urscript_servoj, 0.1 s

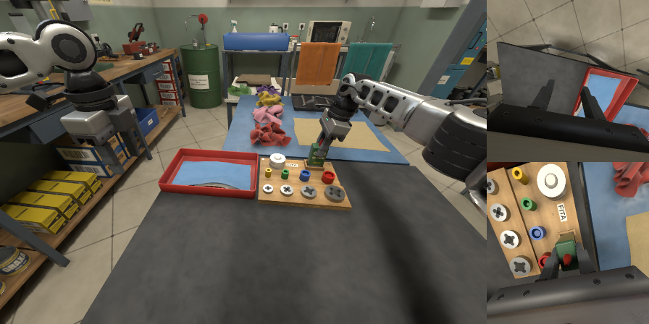R joints 88 22 -90 30 -80 85 -75, 626 -251 85, 2 19 -98, 99 -11 0, 30. L joints 104 54 -90 102 100 -99 -48, 437 253 193, 0 -1 -100, 99 -10 0, 50. Torso joints 374. Base. Head 0 39. Camera 126 0 438, 78 0 -63, 0 -100 0
servoj([1.5397, 0.3795, -1.5706, 0.5318, -1.3913, 1.4887, -1.3167]) # right
rq_move(186) # right
servoj([1.8071, 0.9506, -1.5701, 1.7790, 1.7526, -1.7266, -0.8297]) # left
rq_move(138) # left
set_torso([0.374])
set_base([0.000, 0.000, 0.0000])
set_head([0.0001, 0.6815])

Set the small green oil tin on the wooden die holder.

servoj([1.5360, 0.3795, -1.5708, 0.5324, -1.3921, 1.4846, -1.3175]) # right
rq_move(193) # right
set_base([0.000, 0.000, 0.0001])
set_head([0.0019, 0.6814])
